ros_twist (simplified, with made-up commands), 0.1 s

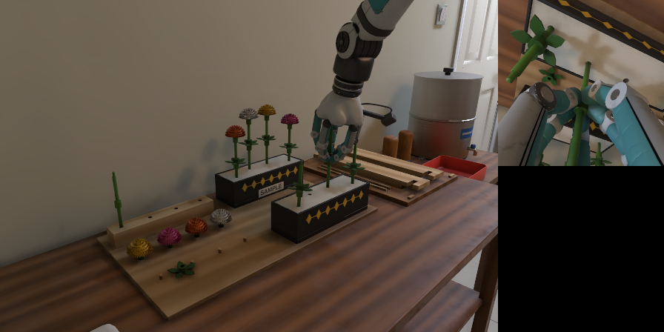R 553 -332 159, 21 -11 -97, 75 66 9, 8, tips 0 -11 146, 12 -4 146, 7 10 147, -7 9 147, -11 -3 146. Base. Camera 278 477 441, 49 -80 -34, -86 -51 -2

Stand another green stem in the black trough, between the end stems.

twist: {linear: {x: 0.002, y: -0.001, z: -0.051}, angular: {x: 0.00, y: 0.00, z: 0.00}}
gripper: {position: 0.000}
thumb: {thumb_x: 0.000, thumb_y: 0.000, thumb_z: 0.000}
index: {index_x: 0.000, index_y: 0.000, index_z: 0.000}
middle: {middle_x: 0.000, middle_y: 0.000, middle_z: 0.000}
ring: {ring_x: 0.000, ring_y: 0.000, ring_z: 0.000}
little: {little_x: 0.000, little_y: 0.000, little_z: 0.000}
cmd_vel: {linear: {x: 0.000, y: 0.000}, angular: {z: 0.00}}
